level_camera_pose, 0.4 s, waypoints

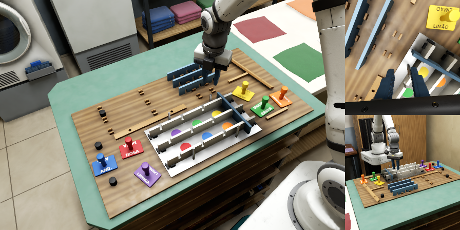R 103 597 651, 0 100 0, 89 0 -45, 28. Base. Camera 719, -4 77 64, 100 5 0
R526649413500600500589500455028 B500500500

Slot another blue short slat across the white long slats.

R514652426500600501556501417028
